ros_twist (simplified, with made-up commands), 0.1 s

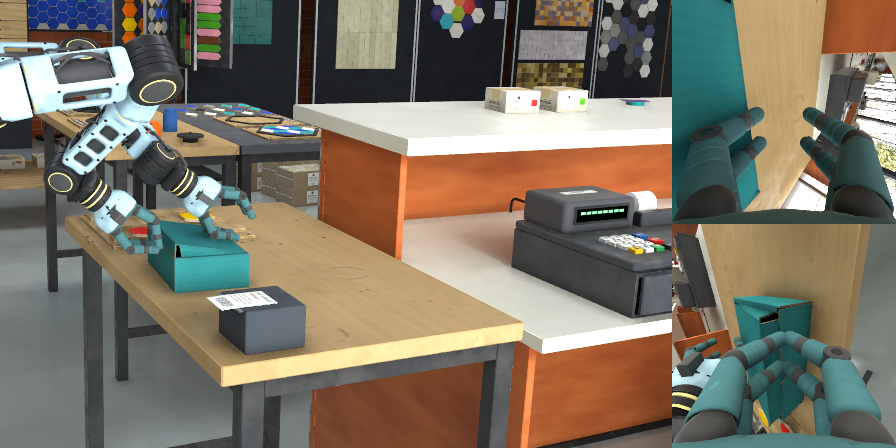R 411 -60 73, 74 -5 -67, -67 6 -74, 0, tips 19 -4 130, 19 6 130, -19 4 131, -19 -6 130. L 613 -5 86, 80 -6 -60, 59 -5 80, 39, tips 19 27 131, 19 -28 131, -19 -28 131, -19 27 131. Base. Camera -172 -1875 581, 46 85 -24, 88 -47 4

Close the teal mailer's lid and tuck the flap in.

right_twist: {linear: {x: -0.031, y: -0.228, z: -0.004}, angular: {x: -0.04, y: -0.46, z: 0.10}}
right_gripper: {position: 0.000}
right_thumb: {thumb_x: 0.000, thumb_y: -0.061, thumb_z: 0.020}
right_index: {index_x: 0.000, index_y: 0.091, index_z: 0.050}
right_middle: {middle_x: 0.000, middle_y: 0.091, middle_z: 0.040}
right_ring: {ring_x: 0.000, ring_y: -0.091, ring_z: 0.040}
left_twist: {linear: {x: -0.015, y: 0.000, z: 0.013}, angular: {x: -0.03, y: -0.36, z: 0.01}}
left_gripper: {position: 0.042}
left_thumb: {thumb_x: 0.000, thumb_y: 0.000, thumb_z: 0.000}
left_index: {index_x: 0.000, index_y: 0.000, index_z: 0.000}
left_middle: {middle_x: 0.000, middle_y: 0.000, middle_z: 0.000}
left_ring: {ring_x: 0.000, ring_y: 0.000, ring_z: 0.000}
cmd_vel: {linear: {x: 0.000, y: 0.000}, angular: {z: 0.00}}
